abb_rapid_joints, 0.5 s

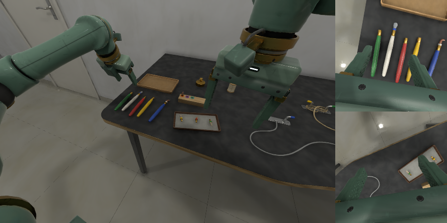R joints 135 11 -93 92 -97 111 -130, 473 10 212, -4 2 -100, 10 100 2, 94. L joints 88 69 -55 105 108 -109 70, 586 409 120, 38 4 -92, 8 -100 -1, 68. Torso joints 160. Camera 226 37 414, 64 32 -70, 45 -89 0
T_ROB_R: MoveAbsJ [134.9,11.2,-92.6,91.7,-96.9,111.2,-130.1], vmax, fine, tool0;
T_ROB_R: g_MoveTo 94.0;
T_ROB_L: MoveAbsJ [88.2,69.5,-55.2,105.0,108.1,-108.9,70.5], vmax, fine, tool0;
T_ROB_L: g_MoveTo 68.0;
Set_torso [160.3];

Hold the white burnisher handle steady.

T_ROB_R: MoveAbsJ [126.6,9.7,-93.6,79.4,-95.5,108.5,-120.7], vmax, fine, tool0;
T_ROB_R: g_MoveTo 56.0;
T_ROB_L: MoveAbsJ [81.4,67.1,-55.8,101.1,99.2,-99.8,65.0], vmax, fine, tool0;
T_ROB_L: g_MoveTo 19.3;
